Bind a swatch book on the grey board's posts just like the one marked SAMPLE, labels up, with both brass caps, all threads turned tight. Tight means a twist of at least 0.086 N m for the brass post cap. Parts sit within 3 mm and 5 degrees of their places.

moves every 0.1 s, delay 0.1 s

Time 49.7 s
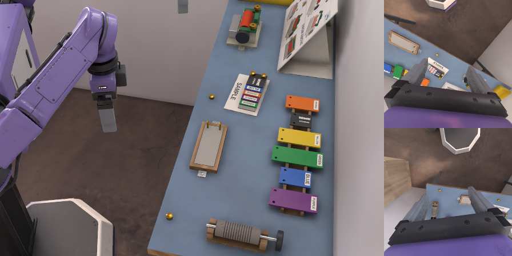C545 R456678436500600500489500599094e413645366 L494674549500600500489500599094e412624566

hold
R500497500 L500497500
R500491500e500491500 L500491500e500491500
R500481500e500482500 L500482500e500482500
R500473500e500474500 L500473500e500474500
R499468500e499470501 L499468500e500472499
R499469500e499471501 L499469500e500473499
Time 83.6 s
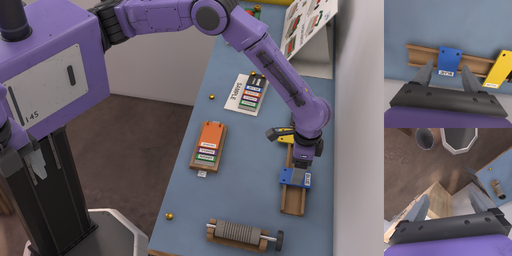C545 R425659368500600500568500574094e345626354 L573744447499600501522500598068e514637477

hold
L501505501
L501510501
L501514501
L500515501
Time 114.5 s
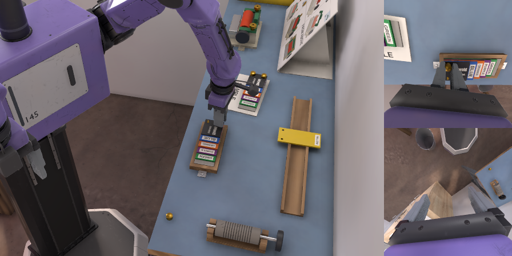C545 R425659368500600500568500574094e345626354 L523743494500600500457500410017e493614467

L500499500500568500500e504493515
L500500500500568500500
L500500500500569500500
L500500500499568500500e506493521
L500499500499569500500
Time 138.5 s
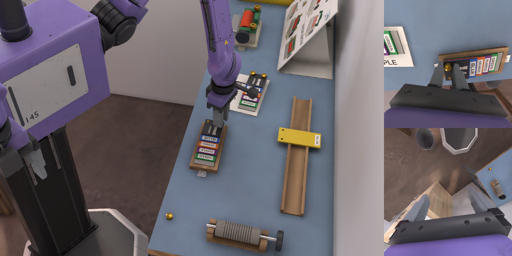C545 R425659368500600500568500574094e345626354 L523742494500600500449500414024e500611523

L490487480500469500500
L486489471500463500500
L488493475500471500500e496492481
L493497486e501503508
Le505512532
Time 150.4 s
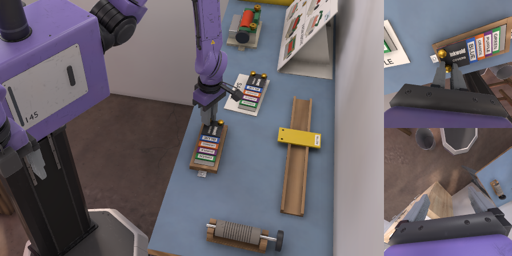C545 R425659368500600500568500574094e345626354 L514743496500600500426500432017e499611524

L500500500500523500500
hold
hold
hold
hold
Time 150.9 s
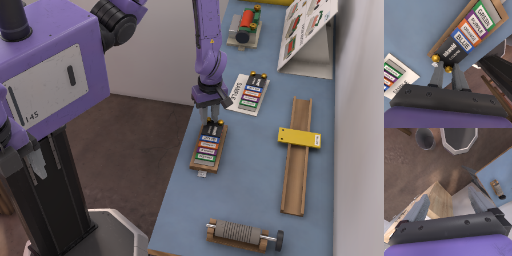C545 R425659368500600500568500574094e345626354 L514744496500600500406500466024e499613529

hold
L500500500500478500500e501498494
L500500500500455500500
L499500500500438501500e501486462
L500500500500434500500
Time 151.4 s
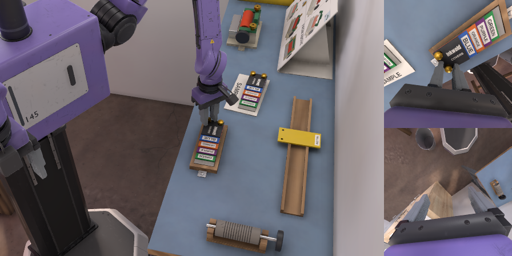C545 R425659368500600500568500574094e345626354 L514744497500600500421500438024e499612527

L500500500500434500500
L500500499500434500500
L500500500499434500500
L500500501499433500500
L500500501500433500500
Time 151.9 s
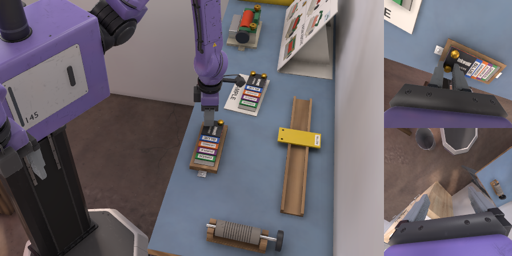C545 R425659368500600500568500574094e345626354 L514744496500600500510500401024e499607510

L500500500500434500500
L500500499500434500500
L500500500500434500500
L499500500500434501500
L500499500500434501500
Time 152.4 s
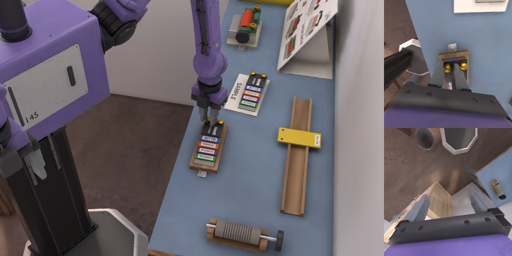C545 R425659368500600500568500574094e345626354 L514744497500600500590500457024e498606502

L500499500500434500500
L500500500500434500500
L499500500500434500500
L500500500500434500500
L500500500500434500500
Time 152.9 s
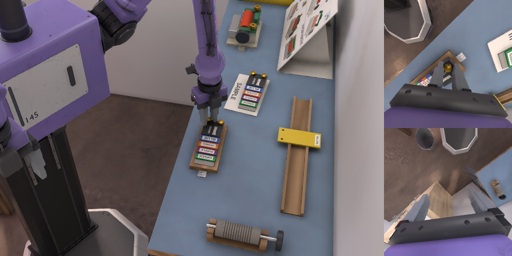C545 R425659368500600500568500574094e345626354 L514743496500600500584500554024e498606498

L500500500499434500500
L500500500499435500500
L500499500499434500500
L500500500500434501500
L500500500500434501500
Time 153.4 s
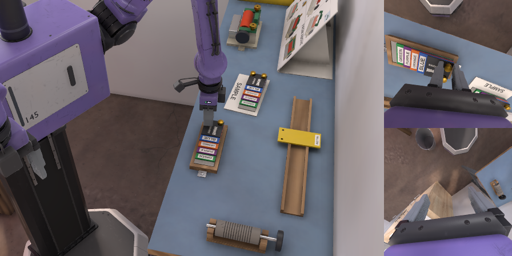C545 R425659368500600500568500574094e345626354 L514743497500600500500500600024e497606495

L500500500500434500500e498502482
L500500500500434500500
L500499500500434500500
L500499500500434500500
L500499500500434500500
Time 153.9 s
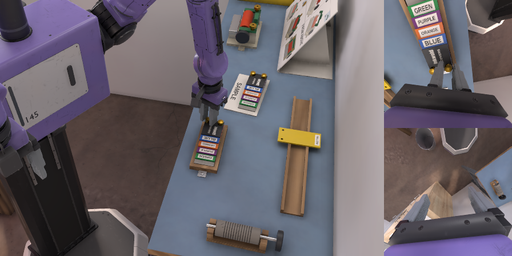C545 R425659368500600500568500574094e345626354 L514743497500600500415500553024e496607486

L500500500499434500500
L500500500499434500500
L500500500500434500500
L500500501500434500500
L500500500500437500500
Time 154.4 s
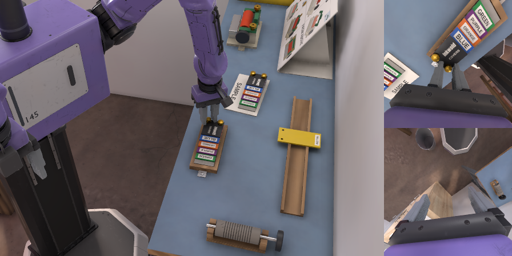C545 R425659368500600500568500574094e345626354 L514743497500600500410500456024e494609478

L500500500500456500500
hold
L500500500500494500500
L500500500500499500485
hold
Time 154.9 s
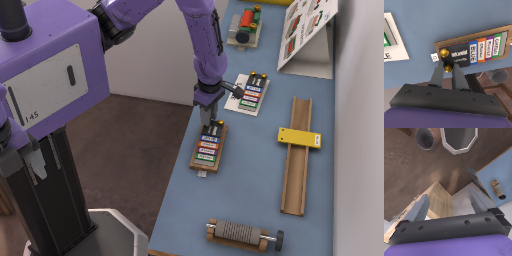C545 R425659368500600500568500574094e345626354 L514743497500600500441500419024e493610474

hold
hold
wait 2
L500499500500523500500e499499501
L500499500500545500500
L500499500500562500500
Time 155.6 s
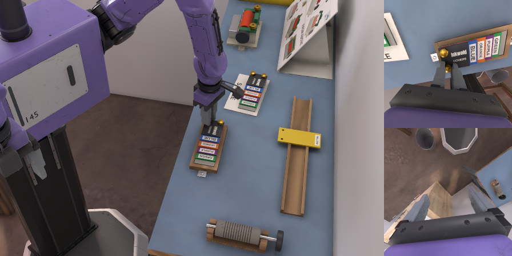C545 R425659368500600500568500574094e345626354 L514743497500600500437500422017e493610475

L500499500500565500500e504495517
L500500500500566500500
L500500500500567500500e505494521
L500500500499567499500
L500500500499567500500
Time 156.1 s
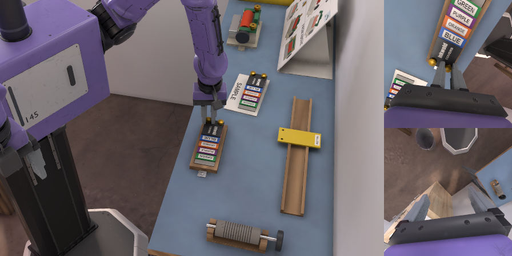C545 R425659368500600500568500574094e345626354 L514743496500600500400500508017e495608481

L501500500499566500500
L501499500500566500500
L501499500500566499500
L501499500500566499500
L501500500499566499500
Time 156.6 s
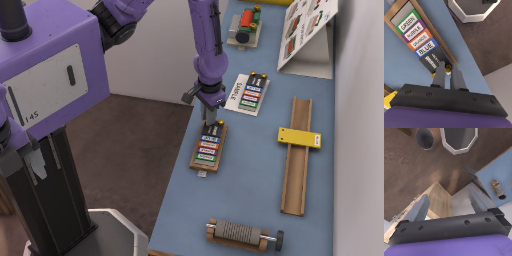C545 R425659368500600500568500574094e345626354 L514743497500600500454499589017e497606491

L501500500499566500500
L501500500500566500500
L501500500500567500500
L501500500500567499500
L501500500500566499500
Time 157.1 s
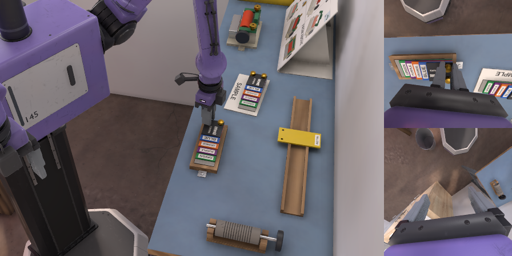C545 R425659368500600500568500574094e345626354 L514743497500600500551500586017e498606497

L501500500500566499500
L501500499500566499500
L501500499500566499500
L500500499500566499500
L500500500500566499500e500500505
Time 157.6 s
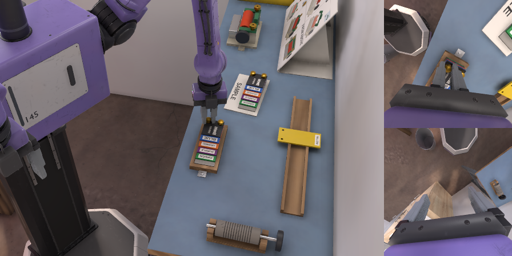C545 R425659368500600500568500574094e345626354 L514743497500600500600500502017e498606501

L500500500500566500500
L500500500500566500500
L500500500500566499500
L500500500500566499500
L500500500500566499500
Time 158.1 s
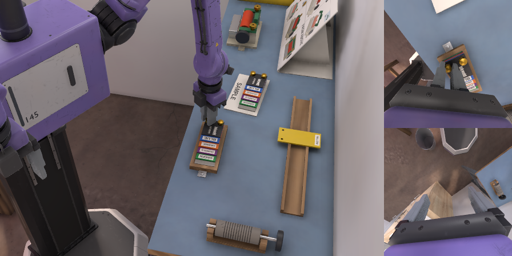C545 R425659368500600500568500574094e345626354 L514744497500600500555500416017e499606505

L500500500500566500500
L500500500500566500500
L500500500500566500500
L500500500500566500500
L501500500500566500500
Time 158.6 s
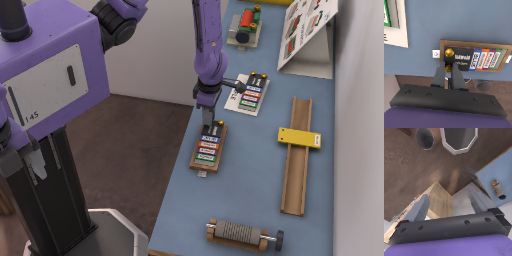C545 R425659368500600500568500574094e345626354 L514744496500600500458500409017e499608515

L501500500500563500510
L501500500500544499507
hold
L500500500500506500500
hold
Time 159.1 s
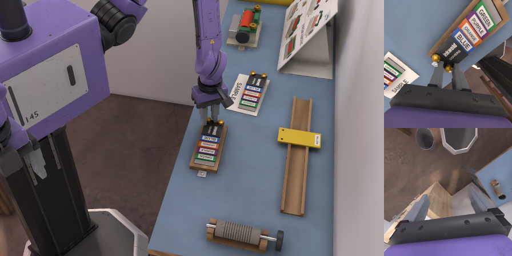C545 R425659368500600500568500574094e345626354 L514744497500600500406501466024e499612527

hold
hold
L499499500499477500500
L499499500499455500500
L499499500500438500500
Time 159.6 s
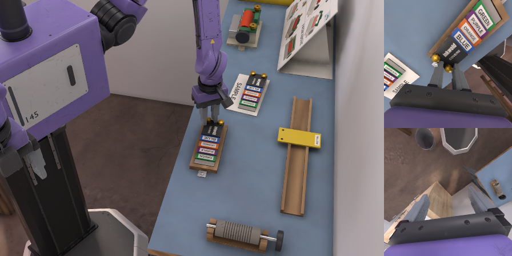C545 R425659368500600500568500574094e345626354 L514744497500600500408500461024e499612527

L499500500500434500500
L500500500500433500500
L500500500500433500500
L500500500500434501500
L500500500500434501500
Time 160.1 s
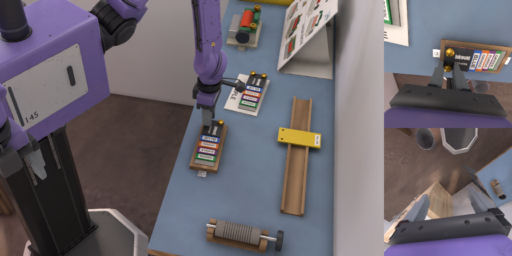C545 R425659368500600500568500574094e345626354 L514743496500600500481500402024e499607512

L500500500500434500500
L500500500500434500500
L500500500500434500500
L500500500500434500500
L500500501500434500500
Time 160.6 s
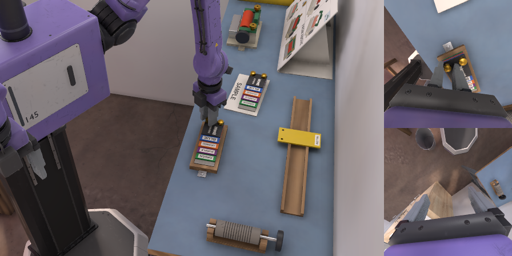C545 R425659368500600500568500574094e345626354 L514743496500600500573500432024e498606504

L499500501500434500500
L499500500500434500500
L500500500500434500500
L500500500499434501500
L500500500499434500500
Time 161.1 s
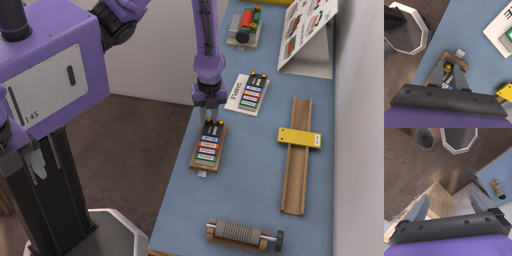C545 R425659368500600500568500574094e345626354 L514744497500600500597500526024e498606499

L500500500500434500500
L500500500500434500500
L500500500500434501500
L500500500499434501500
L500500500500434500500
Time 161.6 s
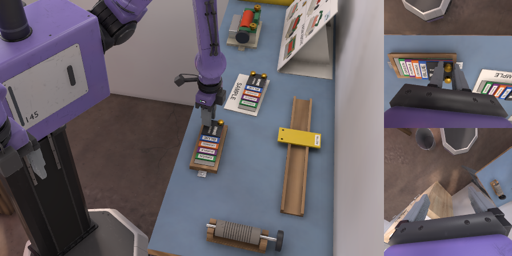C545 R425659368500600500568500574094e345626354 L514744497500600500529500596024e498606495

L500500500500434500500
L500500500500435500500
L500500500500434500500e497502483
L500499500500434500500
L500499500500434500500
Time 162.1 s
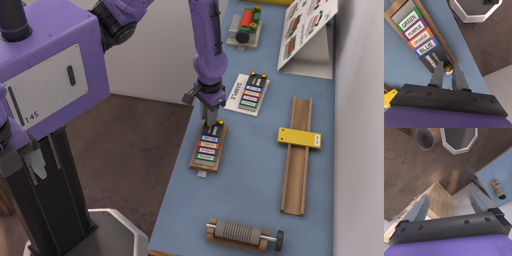C545 R425659368500600500568500574094e345626354 L514744497500600500435500576024e497607490

L500500500499434500500e496504477
L500500500499434500500
L500500500500434500500
L500500500500434500500
L500500500500434500500
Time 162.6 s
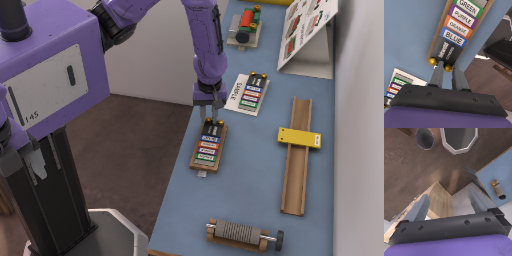C545 R425659368500600500568500574094e345626354 L514743497500600500401500485024e495609479

L500500500500437500500
L500500500500456500500
hold
L500500500500494500500
L500500500500499500485
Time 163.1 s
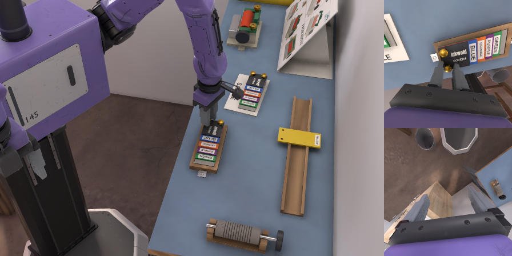C545 R425659368500600500568500574094e345626354 L514744497500600500441500419024e493610474

hold
hold
hold
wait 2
L500499500500523500500e500499501
L500499500500545500500
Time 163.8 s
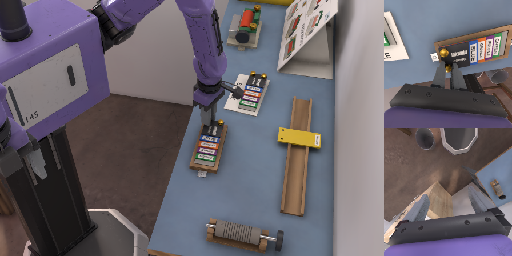C545 R425659368500600500568500574094e345626354 L514744497500600500441500419017e494610474

L500499500500562500500
L500500500499566500500e504495517
L500500500499567500500
L500500500500566500500
L500499500500566500500
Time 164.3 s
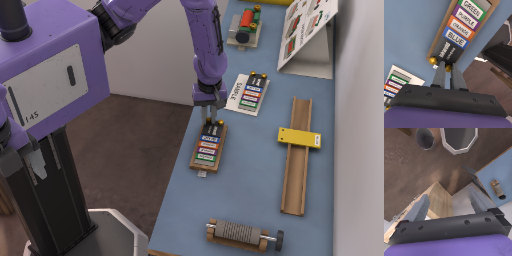C545 R425659368500600500568500574094e345626354 L514744497500600500400500498017e495609479

L500499500500566500500
L500500500499567500500
L500500500499567499500
L500500500499567499500
L500499500500566499500
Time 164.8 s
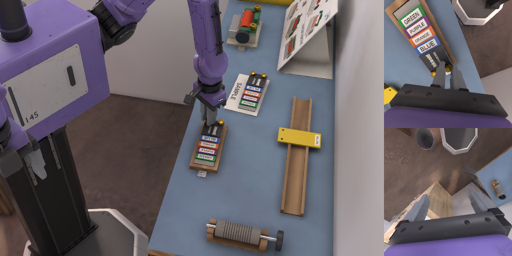C545 R425659368500600500568500574094e345626354 L514744497500600500446500584017e497607489

L500499500500566500500
L500500500500566500500
L500500500500566500500
L500500500500566499500
L500500500500566500500
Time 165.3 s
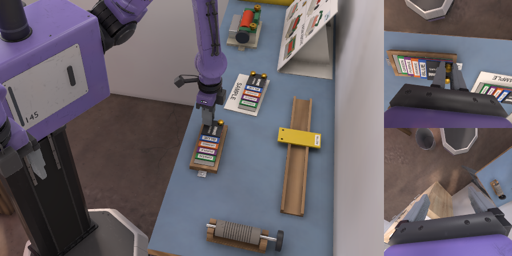C545 R425659368500600500568500574094e345626354 L514744497500600500542500591017e498606495

L500500500500566500500
L500500500500566500500
L500500500499566500500
L500500500499566500500
L500500500500566500500
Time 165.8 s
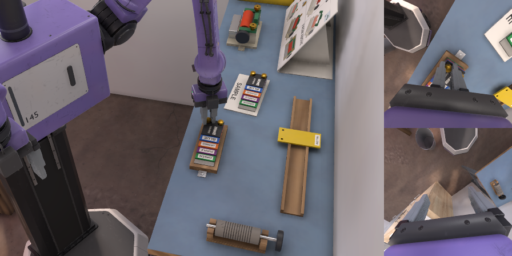C545 R425659368500600500568500574094e345626354 L514744497500600500599500512017e498606499

L500500500500566499500
L500500500500566499500
L500500500500566500500e501500509
L500500500500566500500
L500500500500566500500
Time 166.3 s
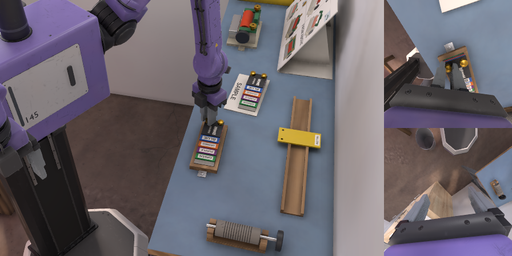C545 R425659368500600500568500574094e345626354 L514744497500600500563500422017e499606504

L500500500500566500500
L500500500500566500500
L500500500499566500500
L500500500499566500500
L500500500500566500500e500508535
